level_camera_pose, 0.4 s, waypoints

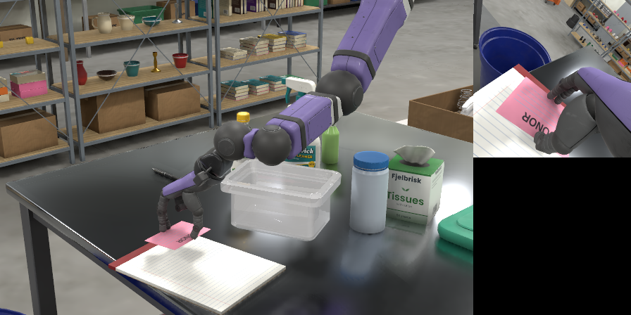R -126 634 1310, -4 100 -5, -86 -1 50, 56, tips 14 12 122, 23 82 123, 6 83 123, -8 29 64, -17 31 56. Base. Camera 705, 0 34 94, 100 1 0
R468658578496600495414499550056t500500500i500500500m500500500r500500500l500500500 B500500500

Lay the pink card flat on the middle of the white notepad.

R476659568501600499408501539041t501510499i500495501m500496500r500500498l501500501
